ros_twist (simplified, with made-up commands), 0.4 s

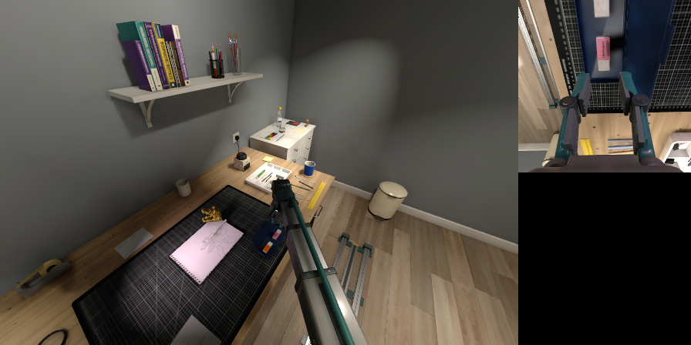R 536 458 118, 0 0 -100, 0 100 0, 33. Base. Camera 27 220 827, 67 46 -59, 57 -82 0

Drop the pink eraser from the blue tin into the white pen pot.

twist: {linear: {x: 0.001, y: -0.002, z: -0.033}, angular: {x: 0.00, y: 0.00, z: 0.00}}
gripper: {position: 0.033}
cmd_vel: {linear: {x: 0.000, y: 0.000}, angular: {z: 0.000}}
